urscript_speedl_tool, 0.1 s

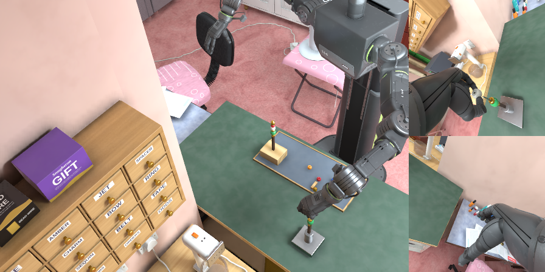R -90 1117 1450, 0 100 0, -84 0 -54, 81, tips 13 -10 103, 18 89 104, 3 90 105, -11 90 102, -24 88 86. L 174 1213 677, 0 100 0, 100 0 9, 7, tips 15 -25 90, 15 -51 91, 6 -38 54, -9 -36 48, -18 -35 44. Base. Camera 1433, -11 76 65, 99 14 0

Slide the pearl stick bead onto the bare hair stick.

speedl(in_tool([0.000, 0.000, 0.000, 0.00, 0.00, 0.00]), a=5) # right
rq_move(0) # right
set_thumb([0.000, 0.000, 0.000]) # right
set_index([0.000, 0.000, 0.000]) # right
set_middle([0.000, 0.000, 0.000]) # right
set_ring([0.000, 0.000, 0.000]) # right
set_little([0.000, 0.000, 0.000]) # right
speedl(in_tool([0.008, 0.004, 0.042, 0.00, 0.00, 0.00]), a=5) # left
rq_move(255) # left
set_thumb([0.000, 0.000, 0.000]) # left
set_index([0.000, 0.000, 0.000]) # left
set_middle([0.000, 0.000, 0.000]) # left
set_ring([0.000, 0.000, 0.000]) # left
set_little([0.000, 0.000, 0.000]) # left
set_base([0.000, 0.000, 0.00])
